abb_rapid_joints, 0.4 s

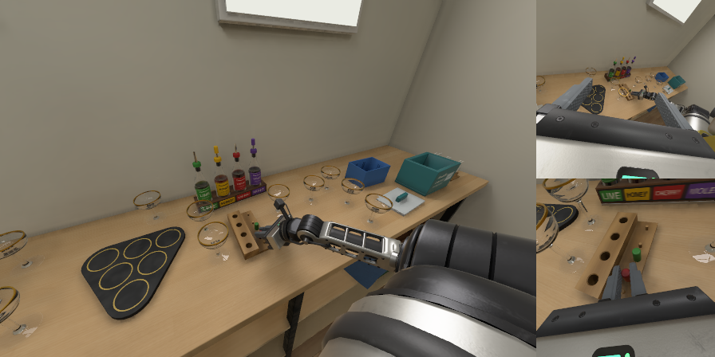R joints -19 50 -3 115 -145 32 13, 442 -324 37, 79 19 -59, 23 -97 0, 15. L joints 116 84 -60 112 -45 68 3, 343 237 568, 52 -78 -33, -78 -60 19, 110. Torso joints 481. Base. Head -42 32. Camera 107 -60 526, 63 -56 -53, -67 -75 0
T_ROB_R: MoveAbsJ [-19.3,49.6,-2.6,114.6,-145.3,32.3,12.6], vmax, fine, tool0;
T_ROB_R: g_MoveTo 15.1;
T_ROB_L: MoveAbsJ [115.7,83.7,-59.9,112.2,-45.4,68.4,2.7], vmax, fine, tool0;
T_ROB_L: g_MoveTo 110.0;
Set_torso [481.4];
Set_base [0.0,0.0,0.0];
Set_head [-41.7,32.2];

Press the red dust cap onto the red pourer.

T_ROB_R: MoveAbsJ [-11.2,54.1,-1.8,116.5,-141.6,40.9,17.1], vmax, fine, tool0;
T_ROB_R: g_MoveTo 0.0;
T_ROB_L: MoveAbsJ [115.6,83.8,-59.9,112.3,-45.4,68.3,2.6], vmax, fine, tool0;
Set_head [-41.9,32.1];
